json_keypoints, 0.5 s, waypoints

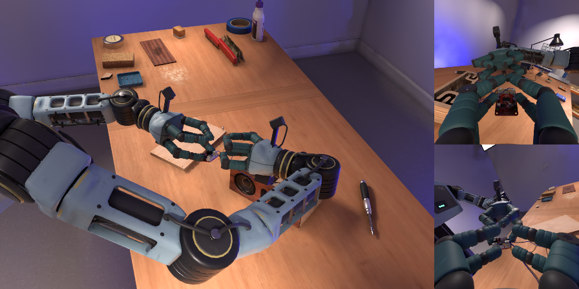R 436 -358 191, 5 100 -6, 92 -7 -39, 14, tips 19 -15 109, 19 15 109, -19 15 109, -19 -15 109. L 421 -325 184, -8 -99 -7, -97 6 23, 4, tips 19 11 129, 19 -9 129, -19 -23 132, -19 22 132. Camera -202 -676 779, 68 35 -64, 47 -88 2
{"right": {"points": [430.5, -477.2, 198.8, 420.6, -356.4, 198.0, 451.7, -358.7, 184.8], "thumb": [18.6, -15.2, 108.9], "index": [18.6, 14.9, 109.0], "middle": [-18.6, 15.3, 109.1], "ring": [-18.6, -15.0, 109.1]}, "left": {"points": [430.2, -206.1, 192.6, 408.9, -324.7, 187.2, 432.2, -326.2, 181.5], "thumb": [18.6, 11.3, 129.2], "index": [18.6, -8.9, 128.7], "middle": [-18.6, -22.6, 131.8], "ring": [-18.6, 22.5, 132.0]}}

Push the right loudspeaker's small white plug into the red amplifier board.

{"right": {"points": [430.2, -498.1, 205.4, 426.7, -377.0, 204.6, 453.7, -381.0, 185.0], "thumb": [18.6, -15.3, 108.9], "index": [18.6, 15.0, 109.0], "middle": [-18.6, 15.4, 109.0], "ring": [-18.6, -15.1, 109.2]}, "left": {"points": [430.4, -206.1, 192.6, 408.9, -324.7, 187.1, 432.3, -326.2, 181.5], "thumb": [18.6, 11.2, 129.2], "index": [18.6, -9.7, 128.8], "middle": [-18.6, -9.0, 127.8], "ring": [-18.6, 8.3, 127.9]}}
